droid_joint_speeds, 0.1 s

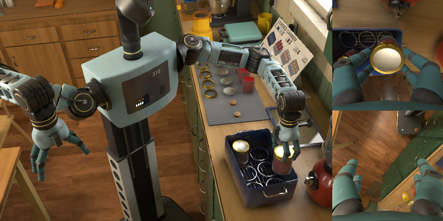R joints 41 134 -13 119 -44 101 102, 264 -394 1410, 0 0 -100, 0 100 0, 112, tips 19 -66 131, 19 66 131, -19 66 131, -19 -66 131. L joints 66 53 -64 94 -105 94 7, 519 278 1139, 6 -2 -100, 87 -49 6, 56, tips 19 35 130, 19 -37 131, -19 -36 131, -19 35 130. Torso joints 904. Base. Camera 949 -528 2081, -62 44 -65, 63 77 -8

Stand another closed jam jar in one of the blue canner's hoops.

[-0.01, 0.00, 0.00, -0.01, 0.00, 0.00, 0.00, 0.00, 0.000, 0.000, 0.000, 0.000, 0.000, 0.000, 0.000, 0.000, 0.000, 0.000, 0.000, 0.000, -0.12, 0.02, -0.05, 0.04, -0.06, -0.13, 0.02, 0.64, 0.000, 0.000, 0.000, 0.000, 0.000, 0.000, 0.000, 0.000, 0.000, 0.000, 0.000, 0.000, 0.000, 0.000, 0.000, 0.00]
